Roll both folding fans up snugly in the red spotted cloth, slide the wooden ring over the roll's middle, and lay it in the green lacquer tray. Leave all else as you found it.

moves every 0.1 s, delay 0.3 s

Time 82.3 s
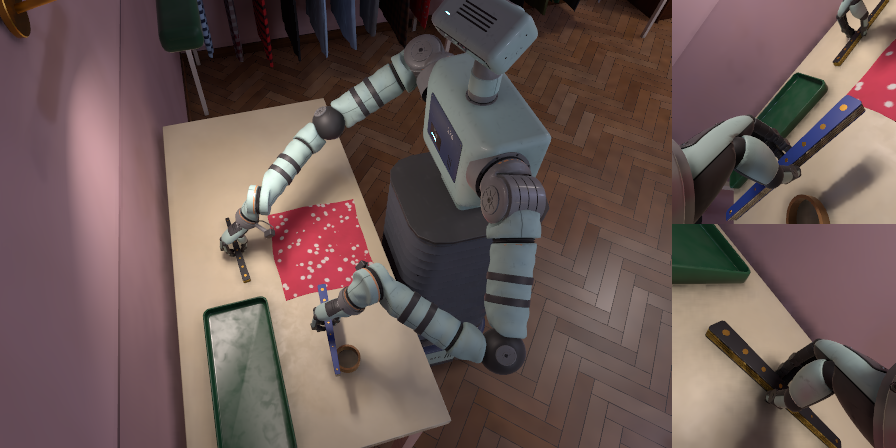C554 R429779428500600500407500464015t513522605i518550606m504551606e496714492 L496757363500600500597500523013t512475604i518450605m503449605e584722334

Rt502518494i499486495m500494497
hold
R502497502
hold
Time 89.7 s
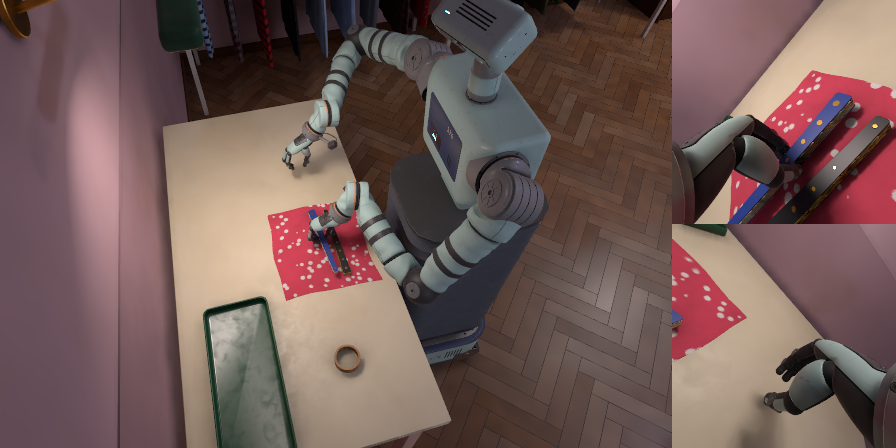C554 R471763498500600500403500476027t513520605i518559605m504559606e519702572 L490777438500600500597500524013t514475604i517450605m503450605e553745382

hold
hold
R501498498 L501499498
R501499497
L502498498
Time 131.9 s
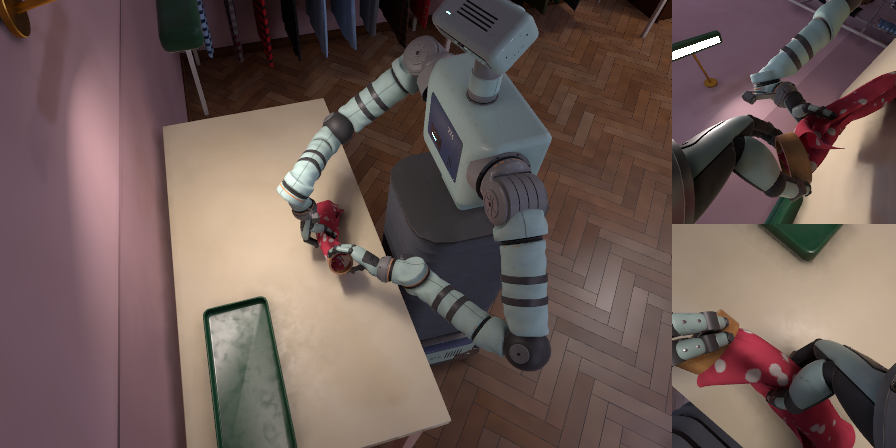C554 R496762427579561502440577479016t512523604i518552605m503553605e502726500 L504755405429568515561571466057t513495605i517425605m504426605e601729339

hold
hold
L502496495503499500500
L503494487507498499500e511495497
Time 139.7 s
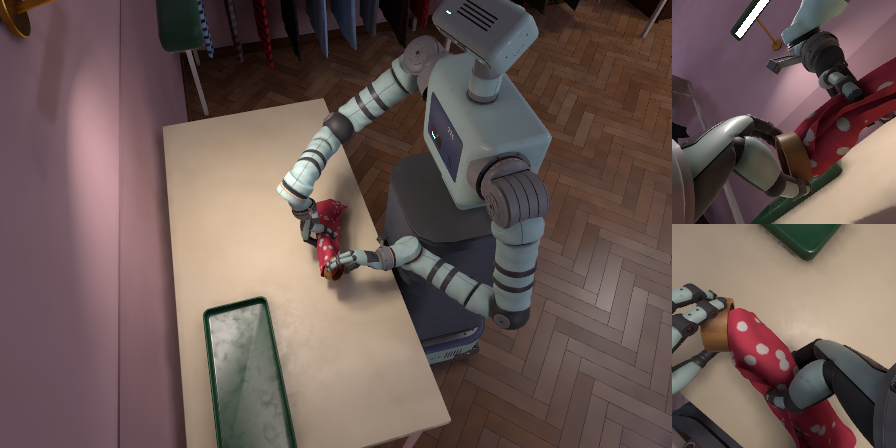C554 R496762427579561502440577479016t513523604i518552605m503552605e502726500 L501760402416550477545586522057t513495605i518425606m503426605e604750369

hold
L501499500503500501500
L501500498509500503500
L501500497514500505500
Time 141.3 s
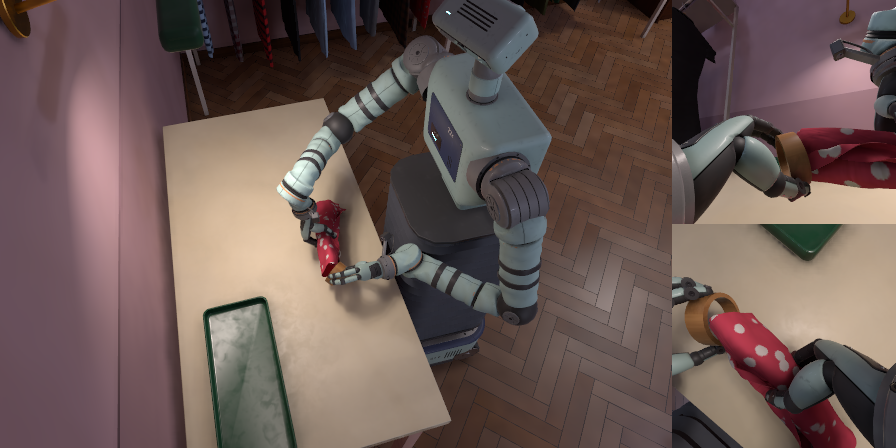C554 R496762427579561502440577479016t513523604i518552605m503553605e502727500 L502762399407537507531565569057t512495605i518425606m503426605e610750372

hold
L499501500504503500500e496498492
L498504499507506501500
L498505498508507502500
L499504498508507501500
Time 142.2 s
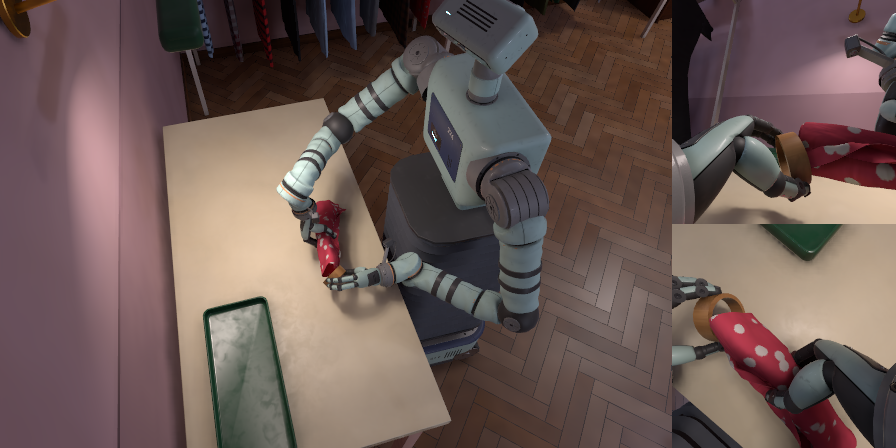C554 R496762427579561502440577479016t513523604i518552605m503553605e502727500 L500764399408534522538556574057t512495605i518425606m503426605e608748366

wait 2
L500500500503506499500
L498500499505512498500e499492484
L497500499506514498500e507495494
L497500499506514497500e516501510
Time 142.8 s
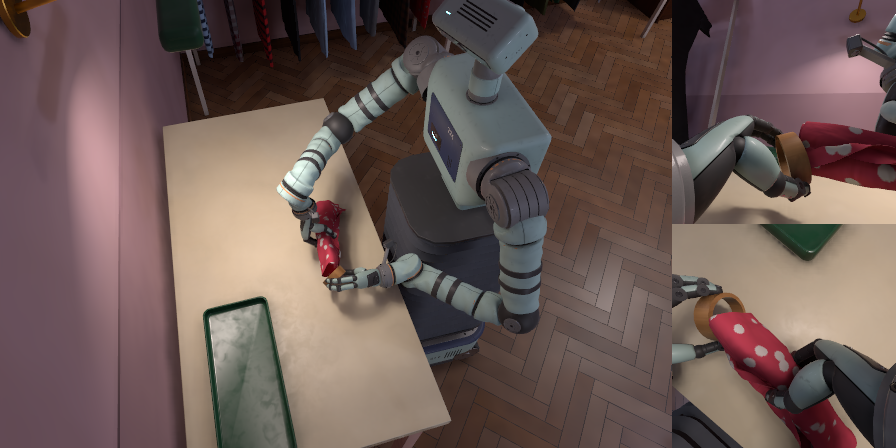C554 R496762427579561502440577479016t513523604i518552605m503553605e502727500 L500764399409534524539555574057t512495605i518425606m503426605e608747364

L497500499506514497500e517503516
L498500500505514496500e514505521
L499500500504514495500e506502508
L499500500503514494500
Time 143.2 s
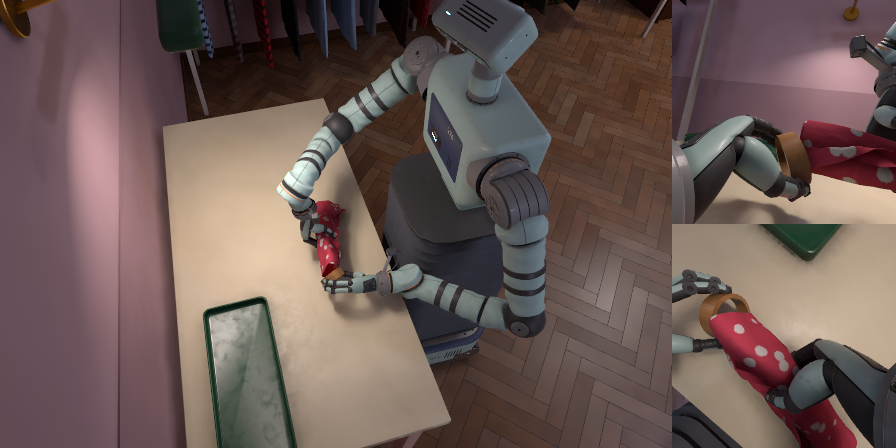C554 R496762427579561502440578479016t513523604i518552605m503553605e502727500 L499765398417534545556547568057t512495605i518425606m503426605e613746365

L498499500503514494500
L497498501503514494500e490493482
L497498502503514494500e492499496
L498498502503513494500
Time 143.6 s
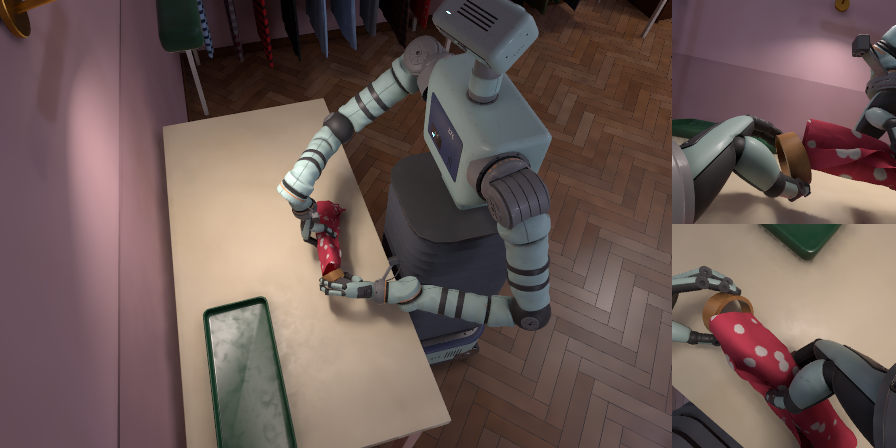C554 R496762427579561502440577479016t513523604i518552605m503553605e502727500 L498766399432537563573538557057t512495605i518425606m503426605e613745363

L500498501502508497500
hold
L501499501t503472496
hold
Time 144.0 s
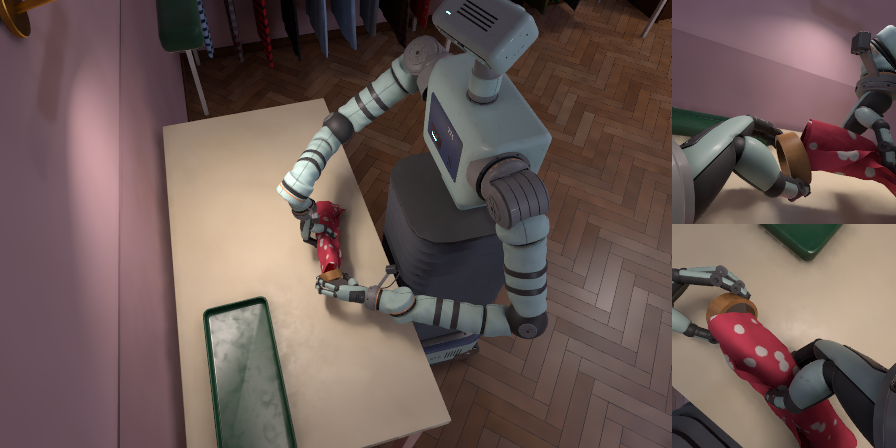C554 R496762427579561502440577479016t513523604i518552605m503553605e502726500 L497766399449539577586529543057t512495605i518425606m503426605e610744360

hold
L503498501500506497500e495496491
L505497501501512495500
L506496502
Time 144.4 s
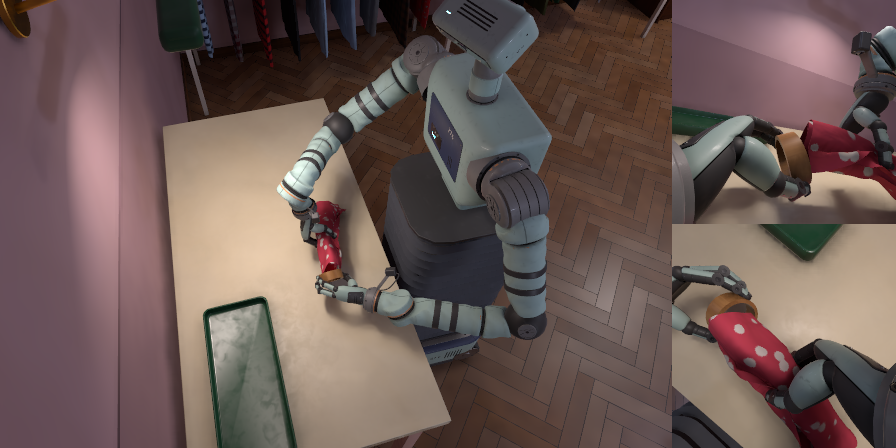C554 R496762427579561502440577479016t513523604i518552605m503553605e502726500 L498766399449538577586528542057t513495605i518425606m503426605e610745361

L505496503500500500500
L505496504498493503500
L504496505497488506500e509501505
L504496506497486508500e507501504
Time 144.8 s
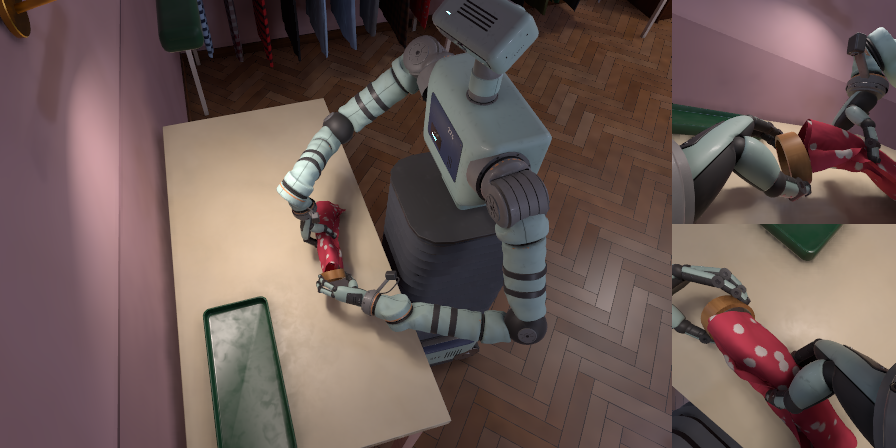C554 R496762426579561502440578479016t513523604i518552605m503553605e502726500 L500765400459540582591524533057t513495605i518425606m503426605e609743357

L503496505497486508500e507503509
L502497503498491504500e505504509
hold
hold
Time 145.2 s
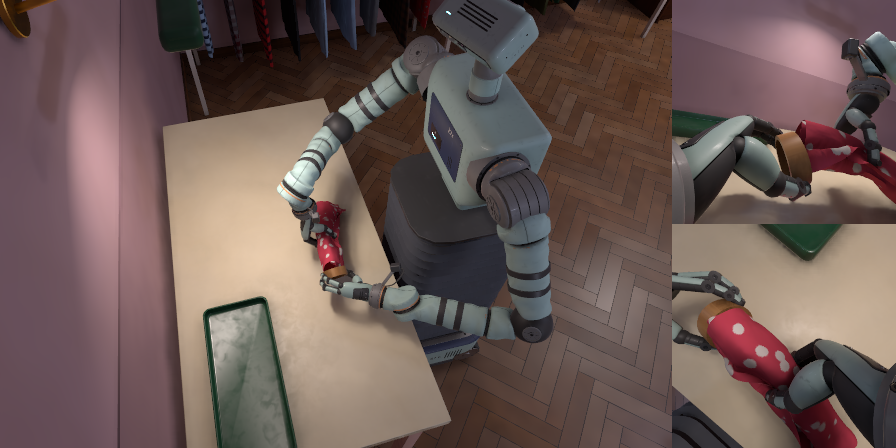C554 R496762427579561502440577479016t513523604i518551605m503553605e502726500 L501764401442538572581534547057t513495605i518425606m503426605e613743359

hold
hold
Lt501472496
hold
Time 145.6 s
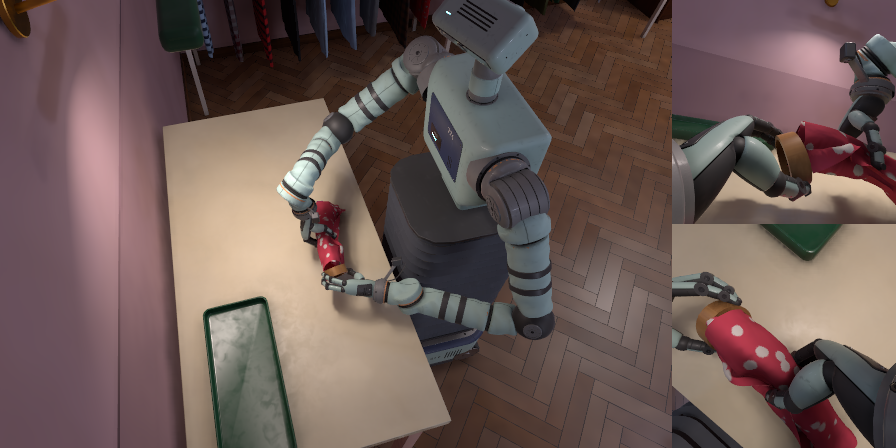C554 R496762427579561502440577479016t513523604i518551605m503553605e502727500 L501764401438538568578536551057t513495605i518425606m503426605e614743360

L500499502
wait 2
L501498501
hold
L500498500500503499500
L499498499500509497500
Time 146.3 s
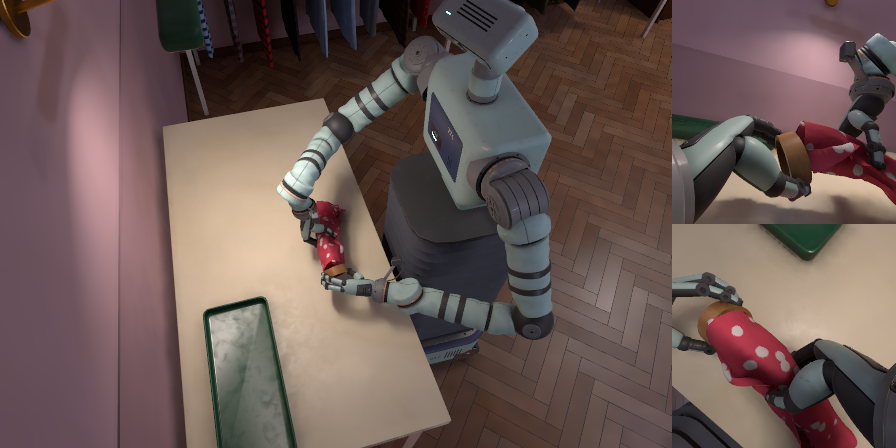C554 R496762427579561502440577479016t513523604i518551605m503553605e502727500 L500764402438538569578536551057t512495605i518425606m503426605e614744360

L499499498500514496500
L498499498500515496500
L498498498500515496500
L498498498499515496500
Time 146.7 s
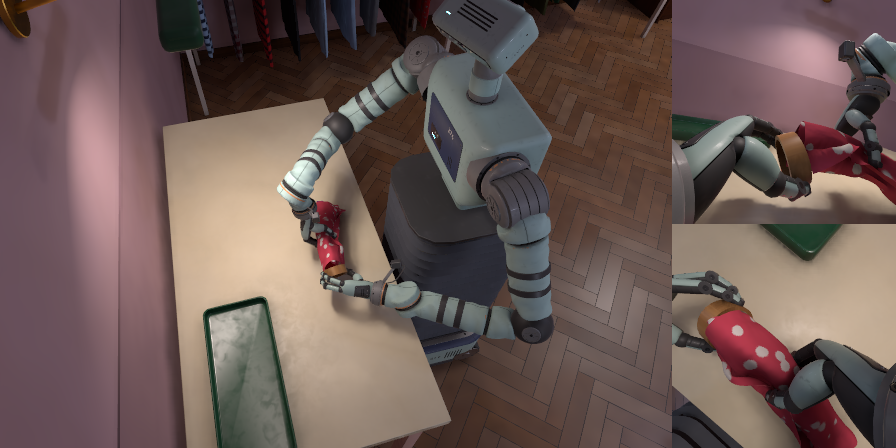C554 R496762427579561502440577479016t513523604i518551605m503553605e502727500 L500764401448540576585533541057t512495605i518425606m503426605e612743358

L498498498499515495500
L498498498500514495500
L499498499500514495500
L500498500500514495500
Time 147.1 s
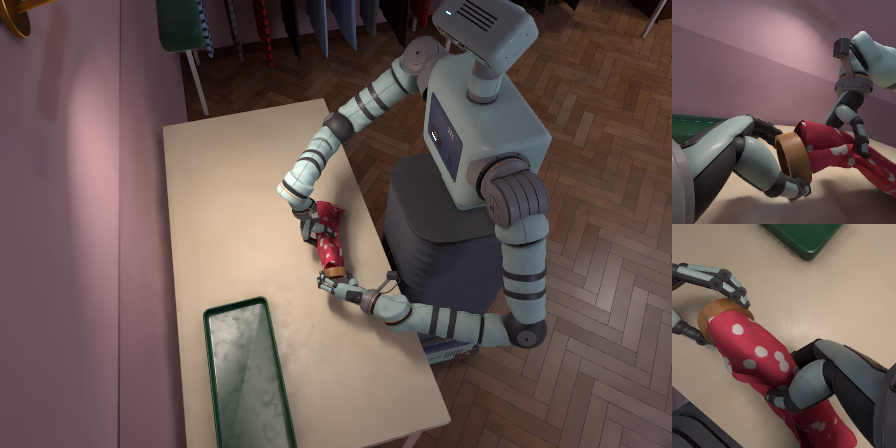C554 R496762427579561502440577479016t513523604i518551605m503553605e502727500 L500764400469543585594527521057t512495605i518425606m503426605e605740352

L502499500500510494500
L505499501501505493500
L506500502500502495500
hold
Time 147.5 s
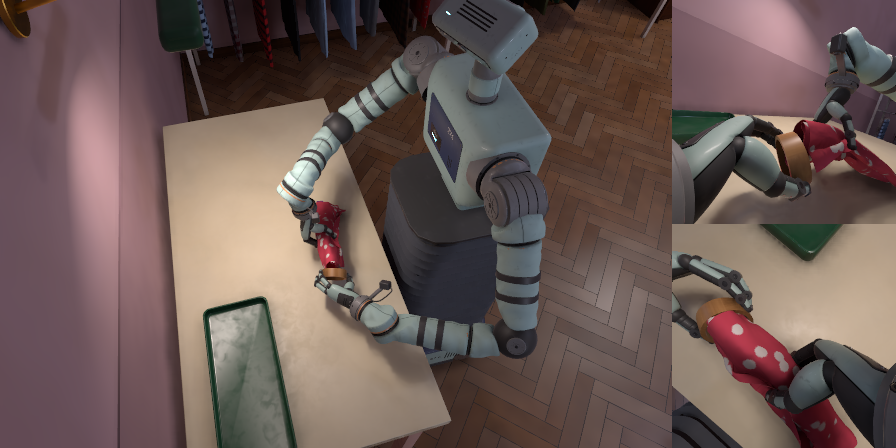C554 R496762427579561502440577479016t513523604i518551605m503553605e502727500 L500764400489544589598519503057t512495605i518425606m503426605e597737346

hold
L500498501500500500500
hold
hold
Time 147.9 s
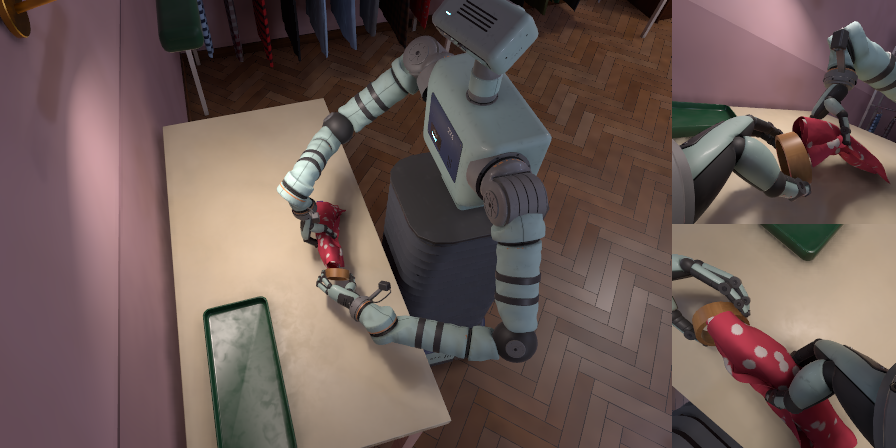C554 R496762427579561502440577479016t513523604i518551605m503553605e502727500 L502764400493544589599515501057t512495605i518425606m503426605e597735344

L502499503501493502500
L504499505501486503500
L505499505501484503500
L505499505501484504500e516502506
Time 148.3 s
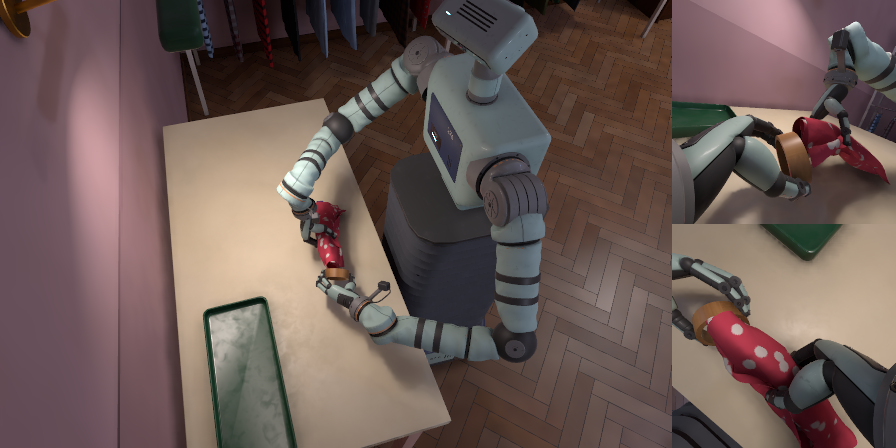C554 R496762427579561502441578479016t513523604i518551605m503553605e502727500 L501765400489543589599515505057t512495605i518425606m503426605e599736345

L504499506501484504500e512499502
L504498505501484504500e509499501
L503496505500485506500e510504507
L502495504498486508500e513512518
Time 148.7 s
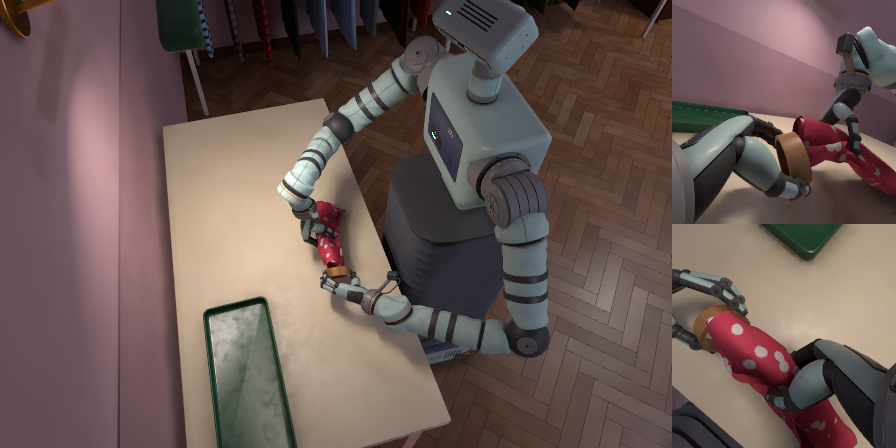C554 R496762427579561502440577479016t513523604i518551605m503553605e502726500 L502765402465541584594520529057t512495605i518425606m503426605e606736347

L501493504497487509500e518519531
L500491504496488509500e520522541
L500494502497492505500e513515531
L500497501499497502500e504506513
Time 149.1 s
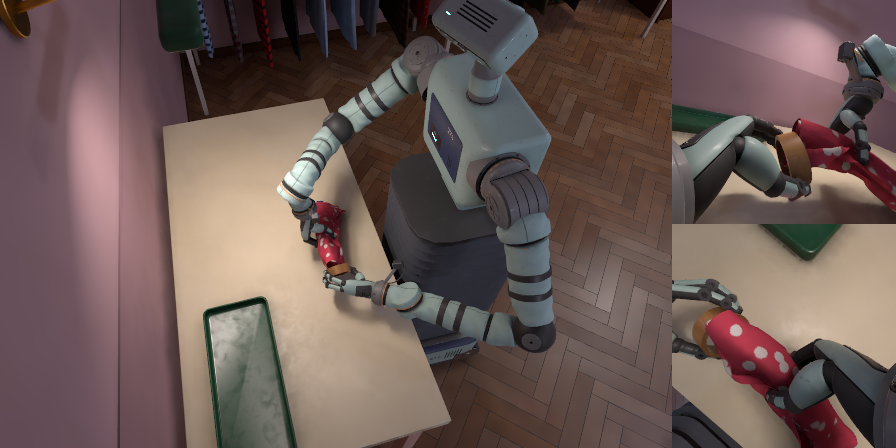C554 R496762427579561502440578479016t513523604i518551605m503553605e502727500 L502763403444537574583531547057t512495605i518425606m503426605e612740355

hold
hold
Lt500472496
hold
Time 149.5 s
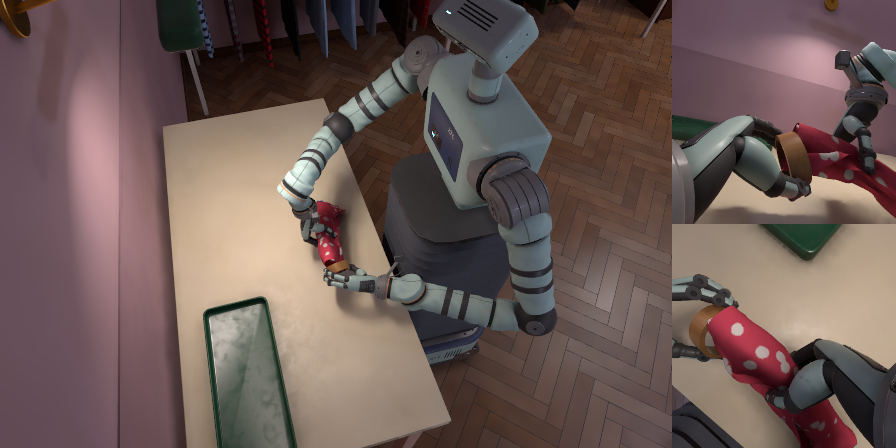C554 R496762427579561502440577479016t513523604i518551605m503553605e502727500 L502762403437536569577536552057t512495605i518425606m503426605e616744363

L501498501499500501500
L500495501497496503500
L499492501495492505500e505507519
L498491502494490506500e506510527
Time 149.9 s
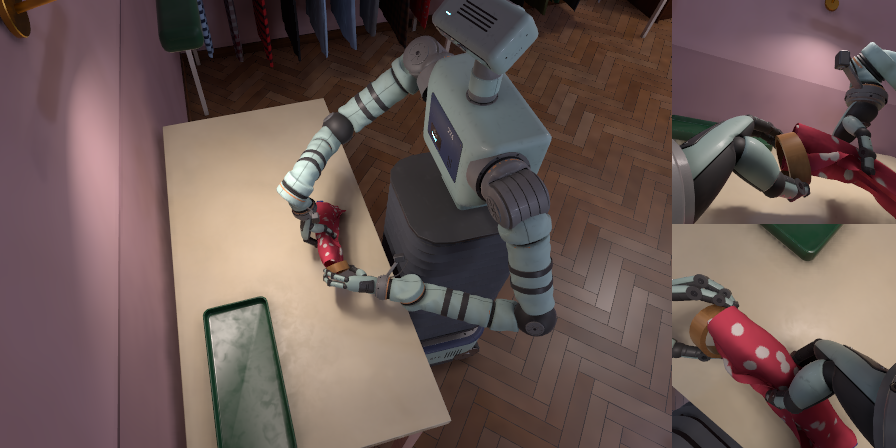C554 R496762427579561502440577479016t513523604i518551605m503553605e502727500 L502762403437536569577536552057t511495604i518425606m503426605e616745364

L498491502493489506500e505509528
L498491502493490506500t503473496e502507521
L498491503492491506500e500505516
L498492502492490507500
